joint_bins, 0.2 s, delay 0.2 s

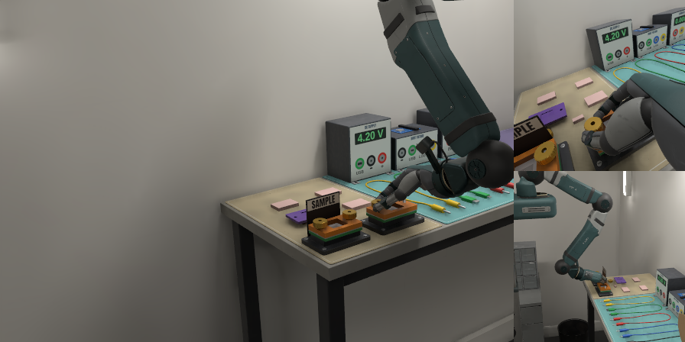R joints 2 108 111 -102 66, 379 27 51, 61 53 -59, 66 -75 1, 10, tips 16 30 124, 15 65 125, 7 45 65. Torso joints 900. Camera -325 759 430, 80 -52 -29, -56 -82 -8

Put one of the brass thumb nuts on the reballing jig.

128 124 132 133 122 39 128 127 128 128 128 128 128 127 132 128
